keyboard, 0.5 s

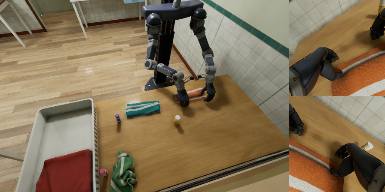R 326 899 600, 16 99 5, 26 0 -97, 47, tips 15 15 124, 21 77 125, 4 77 125, -12 78 121, -28 80 110. L 498 898 646, -16 99 -5, -26 0 97, 46, tips 15 -16 125, 21 -77 125, 4 -77 126, -12 -78 122, -27 -79 110. Base. Camera 1733, -1 80 59, 100 1 0

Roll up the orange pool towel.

R> d1 r32 s7 x1 L> d2 r31 s7
